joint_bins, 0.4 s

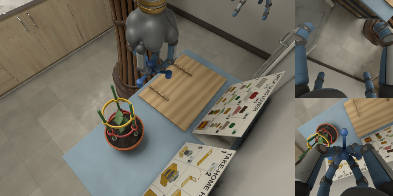R joints -48 110 95 71 70 92 104, 792 -77 475, 0 0 -100, 61 80 0, 20, tips 0 -19 179, 21 0 179, 0 21 179, -19 0 178. L joints -66 -66 104 131 80 -115 123, 331 602 294, 0 -1 -100, 37 -93 1, 195, tips 0 110 179, 110 0 179, 0 -110 179, -110 0 179. Torso joints 400. Base. Camera 1127 -158 859, -50 10 -86, 21 98 0

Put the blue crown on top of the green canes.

163 127 128 103 130 135 138 7 128 128 128 128 128 128 128 128 128 127 127 128 128 128 128 128 128 128 128 255 128 128 128 128 128 128 128 128 128 128 128 128 128 128 128 128
